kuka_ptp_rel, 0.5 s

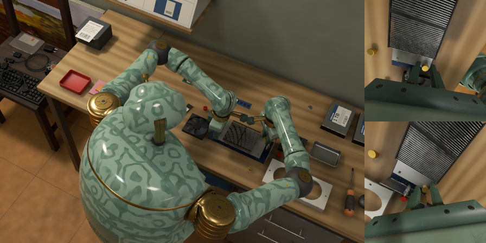R joints 89 21 -82 79 111 -110 -62, 581 -98 37, 0 1 -100, 44 90 1, 25. L joints 103 21 -103 105 114 -93 44, 459 48 37, -1 0 -100, -93 -36 1, 25. Torso joints 218. Base. Camera -265 -467 1419, 40 39 -83, 73 -69 2

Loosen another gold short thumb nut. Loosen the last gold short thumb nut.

R: PTP_REL {A1 4.97, A2 0.31, A3 -7.86, A4 0.14, A5 2.37, A6 6.73, A7 62.26}
L: PTP_REL {A1 -6.58, A2 1.04, A3 7.73, A4 0.08, A5 -0.67, A6 -8.68, A7 -61.55}
